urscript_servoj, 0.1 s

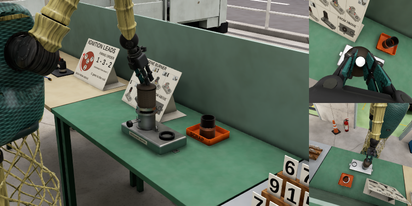R joints 151 11 0 135 38 13 138, 625 -273 304, 44 -4 -90, -10 -100 0, 27. Torso joints 799. Base. Camera -747 -1468 909, 71 59 -37, 64 -77 0
servoj([2.6387, 0.1892, -0.0053, 2.3493, 0.6665, 0.2348, 2.4146])
rq_move(194)
set_torso([0.799])
set_base([0.000, 0.000, 0.0000])

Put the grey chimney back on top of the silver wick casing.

servoj([2.6363, 0.1934, -0.0036, 2.3512, 0.6646, 0.2410, 2.4144])
rq_move(255)
